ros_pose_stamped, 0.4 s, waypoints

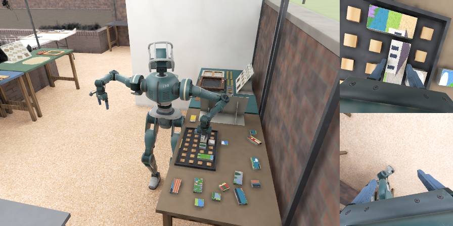R 198 -476 1045, -1 1 -100, -50 -87 0, 110. L 192 396 855, -24 0 -97, -4 100 0, 54. Base. Camera 1744 532 1983, -83 -23 -50, -26 97 -1
right_pose: {position: {x: 0.1976, y: -0.4759, z: 1.0451}, orientation: {x: -0.966, y: 0.259, z: 0.005, w: 0.003}}
right_gripper: {position: 0.1100}
left_pose: {position: {x: 0.1921, y: 0.3961, z: 0.8547}, orientation: {x: 0.018, y: -0.993, z: 0.000, w: 0.120}}
left_gripper: {position: 0.0538}
base: {forward: 0.0000, left: 0.0000, turn_left: 0.000}

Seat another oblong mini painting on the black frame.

right_pose: {position: {x: 0.1975, y: -0.4760, z: 1.0451}, orientation: {x: -0.966, y: 0.259, z: 0.005, w: 0.003}}
left_pose: {position: {x: 0.2107, y: 0.3914, z: 0.9203}, orientation: {x: -0.008, y: -0.994, z: -0.002, w: 0.107}}
